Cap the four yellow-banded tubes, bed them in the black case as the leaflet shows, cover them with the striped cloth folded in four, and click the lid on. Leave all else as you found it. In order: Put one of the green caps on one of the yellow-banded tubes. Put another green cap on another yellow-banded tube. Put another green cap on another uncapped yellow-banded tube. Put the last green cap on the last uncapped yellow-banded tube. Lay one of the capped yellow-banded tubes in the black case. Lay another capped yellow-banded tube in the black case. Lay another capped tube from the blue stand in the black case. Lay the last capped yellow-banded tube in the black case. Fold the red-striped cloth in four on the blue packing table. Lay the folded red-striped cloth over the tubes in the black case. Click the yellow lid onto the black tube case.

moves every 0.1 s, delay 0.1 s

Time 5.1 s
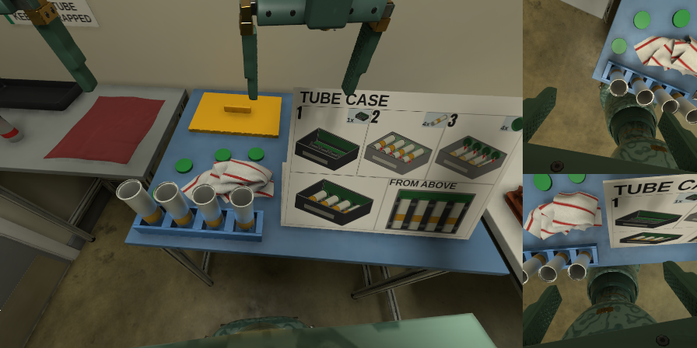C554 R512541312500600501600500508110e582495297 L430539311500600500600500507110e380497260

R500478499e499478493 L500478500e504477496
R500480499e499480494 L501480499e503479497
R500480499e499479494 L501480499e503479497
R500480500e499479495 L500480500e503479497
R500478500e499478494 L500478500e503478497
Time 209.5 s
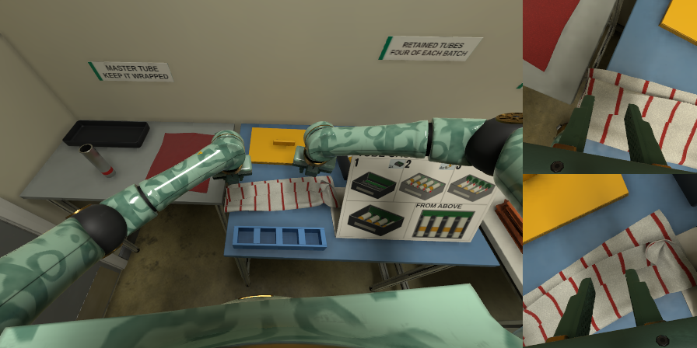C554 R539643354507595530597500476034e591559305 L477647350494596529599502514034e426590285

hold
hold
hold
L500507504499501500497
L501516510499502500497
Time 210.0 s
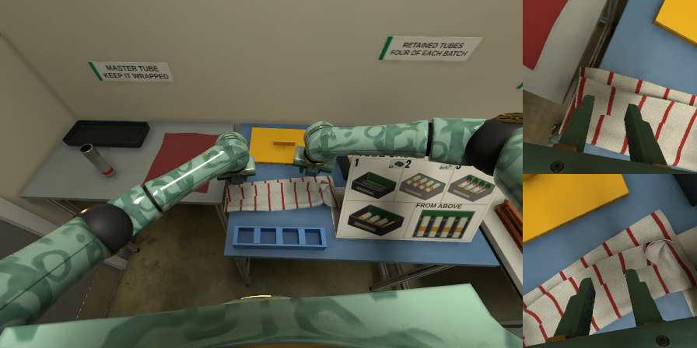C554 R539643354507595530597500476034e591559306 L479648351496596529599500514034e429590285

L501526516498503499500
L501532518498503499500
L501531515498503499500
L501525510
L501519505
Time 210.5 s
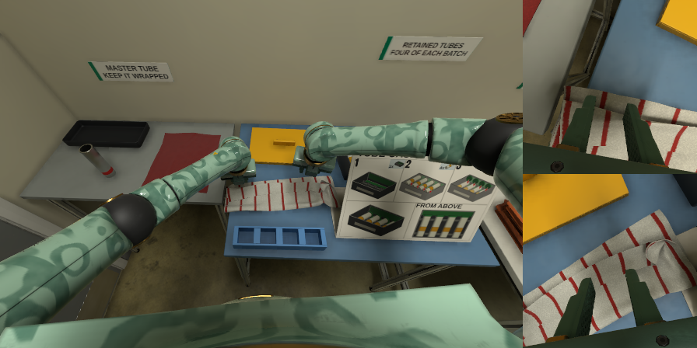C554 R539643354507595530597500476034e591559305 L479662359498597525600500509031e440587288

L500513501
L500506500
hold
L500500500
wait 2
L500501499
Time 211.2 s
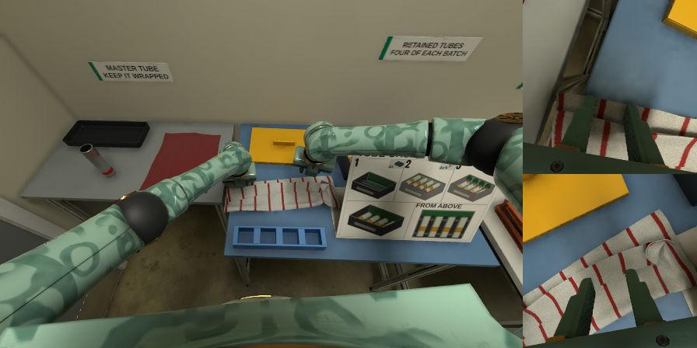C554 R539643354507595530597500476034e591559306 L479667360498597526600500509031e446586289

L500503499
L500504500
L500503500
L500503499
L500504499
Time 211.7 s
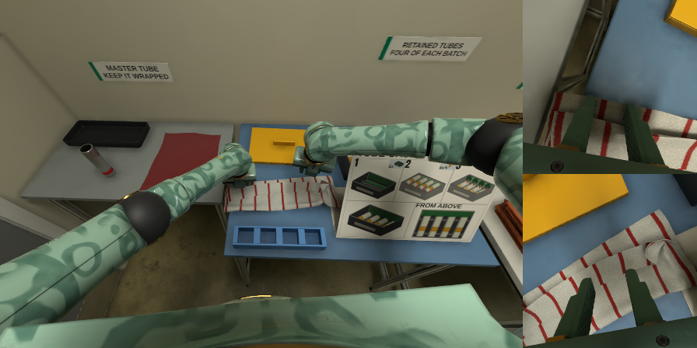C554 R539643354507595530597500476034e591559306 L479668360498597526600500509031e447585289

hold
hold
hold
L500504499500500500490
L500504499500500500490
L500503499500501499490
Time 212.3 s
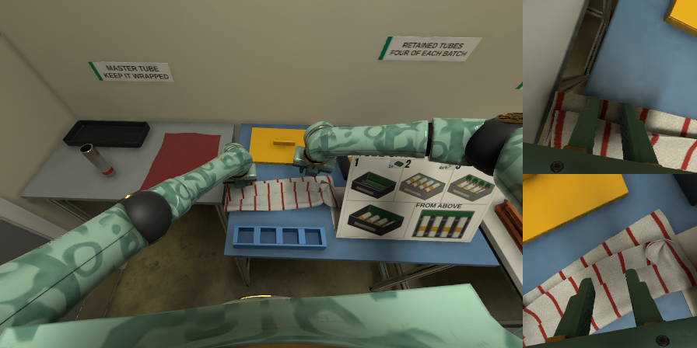C554 R539643354507595530597500476034e591559306 L479668360497596526600501509022e448585289

L499503499500500499490
L499504499500500500493
L499504499499500500494
L499504499499500500495
L499504499500500500495
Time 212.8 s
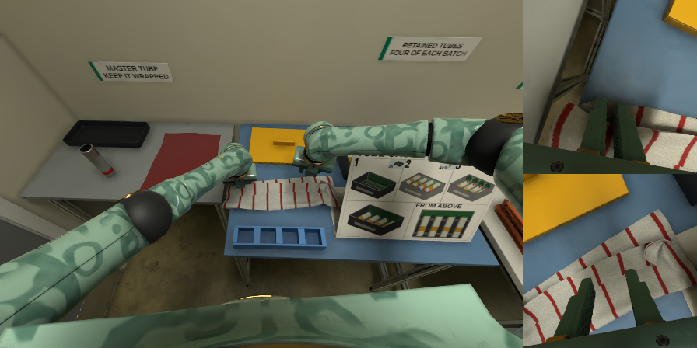C554 R539643354507595530597500476034e591559306 L479668360497597526600500509007e448585289

hold
hold
L499501499
L499502498
hold
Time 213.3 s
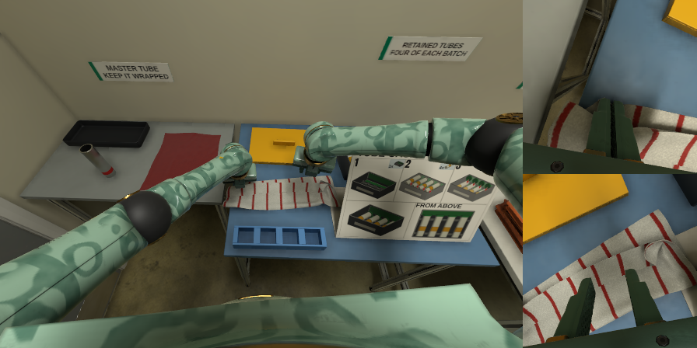C554 R539643354507595530597500476034e591559306 L479668360497597526600500508002e448585289

L499501499
hold
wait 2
L498496499
L496491499
L492488499
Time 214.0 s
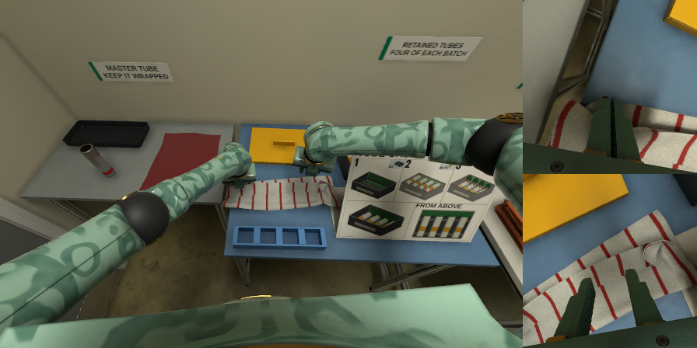C554 R539643354507595530597500476034e591559305 L479667360497597526600500508002e446586289

L488488498
L483491497
L480495496
L478498495
L478498495
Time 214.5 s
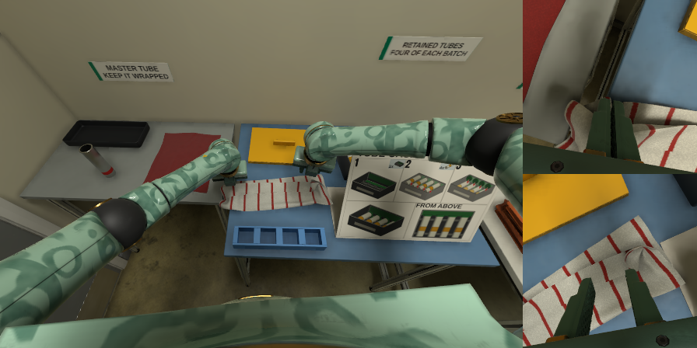C554 R539643354507595530597500476034e591559305 L471663358498597526600500508002e435588287

L480498495
L482498496
L489498498
L496499499
hold
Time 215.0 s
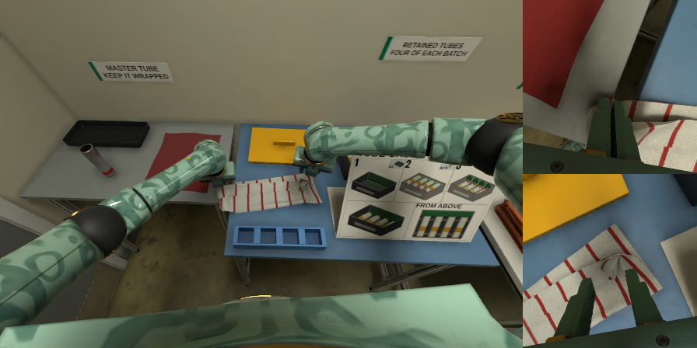C554 R539643354507595530597500476034e591559306 L463662356498597526600500508002e426590284

hold
hold
hold
R501509506502502499496
R502520513503504499500
R504532521504507499500
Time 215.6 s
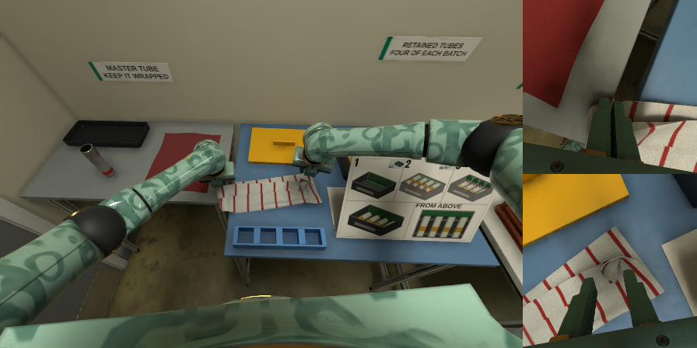C554 R539645356509595531597500474030e590560306 L463662356498597526600500508002e426590284

R505539526506508498500
R504539524506507498500
R503534518505506499500
R502525510
R501517504502501500500
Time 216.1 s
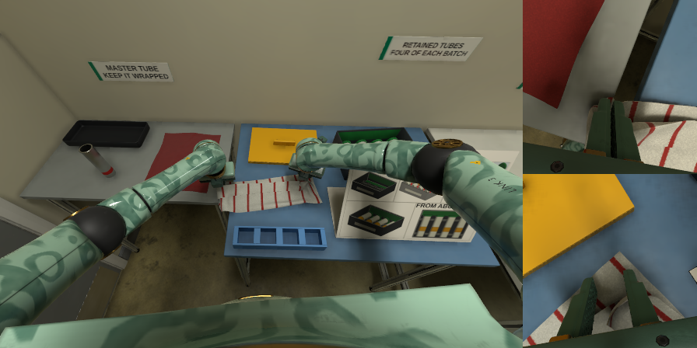C554 R541664367515592537593499463030e577572305 L463662356498597526600500508002e426590284

R500508501
hold
R500500500
hold
hold
R500501500
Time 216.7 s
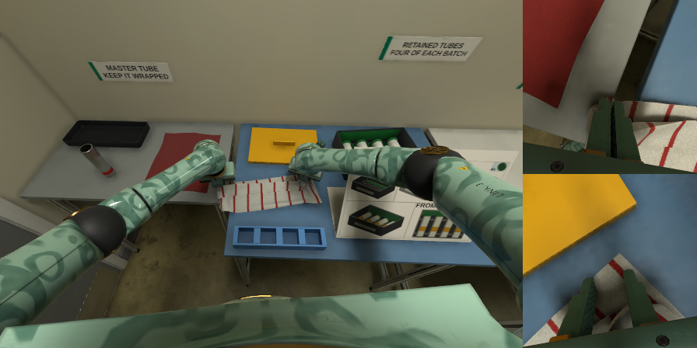C554 R541667367515591538593500463030e573575304 L463662356498597526600500508002e426590284

R500502500
R500503499
R500503499
R500504499
hold
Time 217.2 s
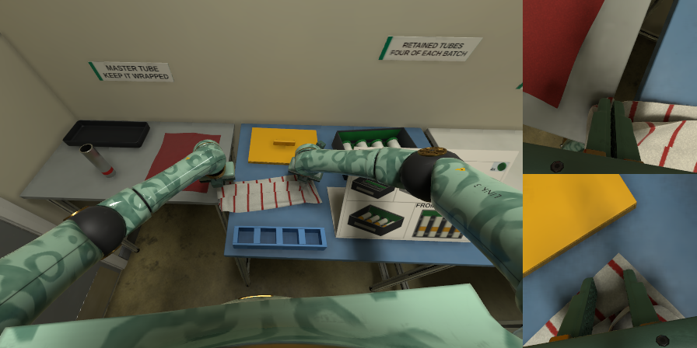C554 R542668368515591538593500463030e573576304 L463662356498597526600500508002e426590284

hold
hold
R500504499500500501490 L504500501
R500504499500500501490 L507500501
R500504499500500500490 L508499501
R500504499499500500490 L508499501
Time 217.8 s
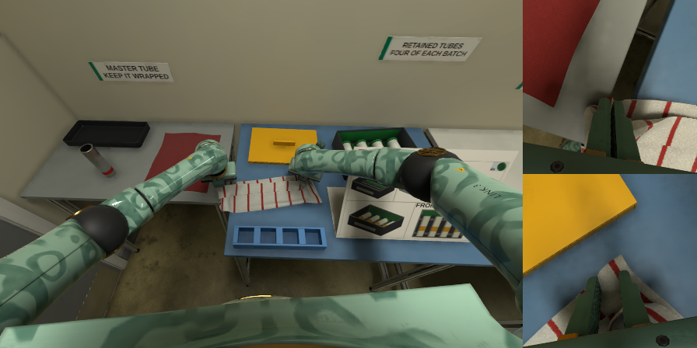C554 R541668368516591538593500463020e573576304 L464662357498597526600500508002e427590285

R500504499499500501495 L506500502
R500504499500500501495 L503500501
R501504499500500500495
hold
hold
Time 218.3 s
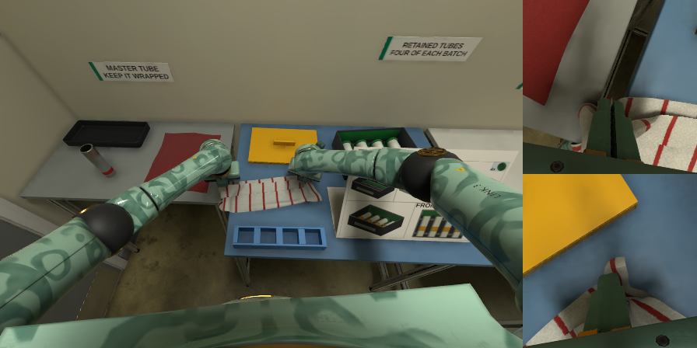C554 R541668368515591538593500463000e573576304 L467662357498597526600500508002e429590285

R501498501
R501494501
R498488500497498501500
R495483498494496502500
R492479497491494503500
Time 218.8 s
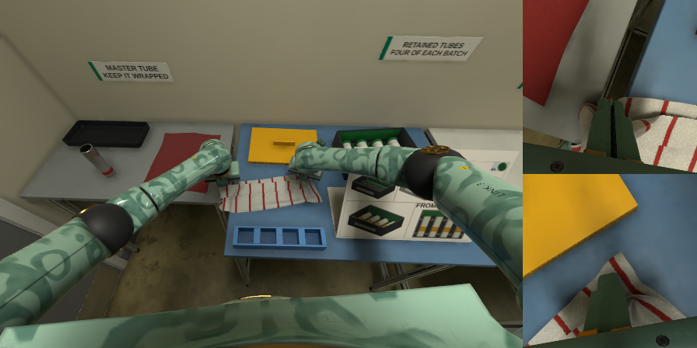C554 R541666367515592537593500464000e574574304 L467662357498597526600500508002e429590285

R491477496489493504500
R490479496489493504500
R492483496491494503500
R495490497495496502500
hold
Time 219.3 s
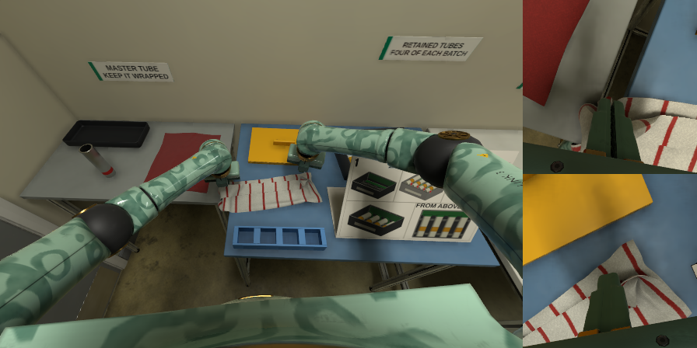C554 R537656366506597522597500475000e576568307 L467662357498597526600500508002e429590285

hold
hold
R499500499500499500534 L493500501
R497501499500498500500 L486500501
R496501499500497500500 L481500502
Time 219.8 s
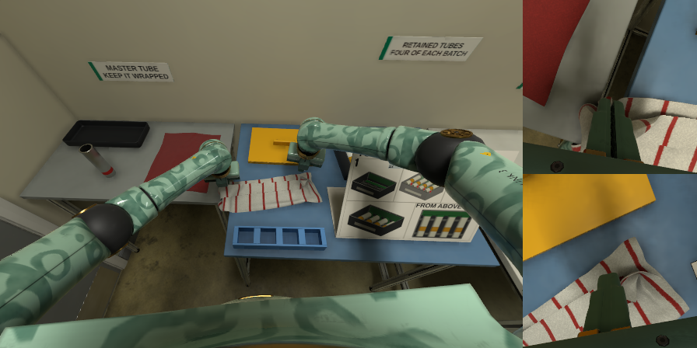C554 R536655366504598520597501476000e577568307 L466662357498597526600500508002e429590285

R496501499500497500500 L481501502
R496501499501496500500 L481501502
R495501499501496500500 L485500501
R494501498501495499500 L491500500
R494501498500496499500
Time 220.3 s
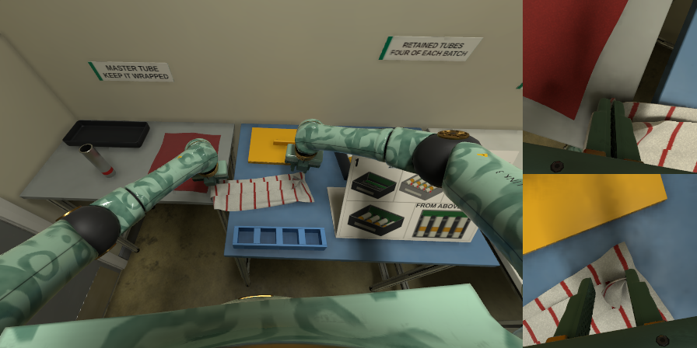C554 R534656365503598521598501483034e576569307 L456663358498597526600500508002e423589284

R495501499500496500500 L503500500
R496501499501497500500 L507499500
R497501499501497500500 L509499500
R497501499500497500500 L508499500
hold
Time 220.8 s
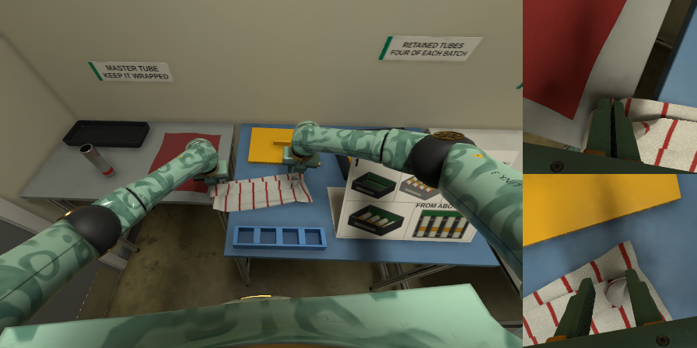C554 R531657365502597522599500489034e574569307 L458663358498597526600500508002e424590284

hold
hold
hold
R500508503501497500500 L501500499
R500517506501494500500
R500522506500493500500
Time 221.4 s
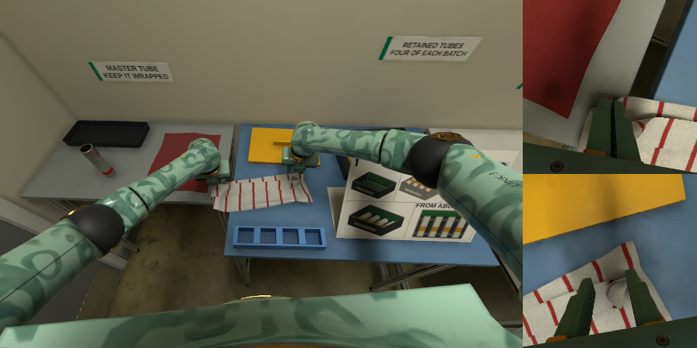C554 R531658366501597522600500492034e573570307 L459663358498597526600500508002e425589284

R500523505500493500500
R500519503
R500514501
R500507500 L500499500
hold
